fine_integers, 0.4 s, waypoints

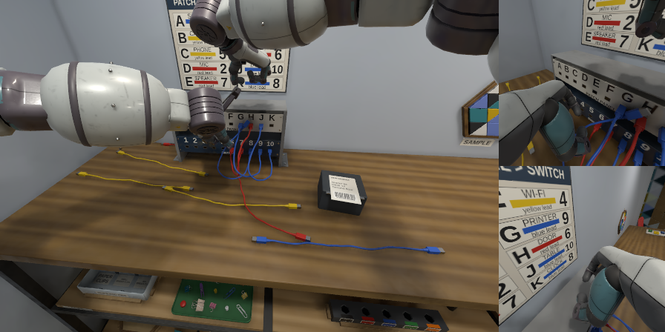R 977 -67 309, 54 9 -84, 17 -99 1, 15, tips 24 34 133, 26 83 135, 9 55 92. L 889 34 132, 39 -40 -83, -70 -71 1, 14, tips 24 -34 133, 26 -82 135, 9 -54 93. Base. Head -5 34. Camera 263 -8 457, 83 -7 -56, -9 -100 0
97701,-6650,30857,-29618,-2587,-8798,1464,2397,3379,13292,2555,8288,13540,894,5478,9242,88921,3356,13215,25955,-10621,7801,1405,2380,-3397,13310,2583,-8237,13540,892,-5447,9311,0,0,0,-860,5924

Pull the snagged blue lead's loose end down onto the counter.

97721,-6614,30873,-29615,-2590,-8802,1467,2403,3384,13292,2538,8290,13462,896,5501,9292,90239,1499,10914,25949,-10609,7837,1398,2380,-3380,13311,2500,-8187,13471,894,-5451,9234,7,1,0,-850,5922
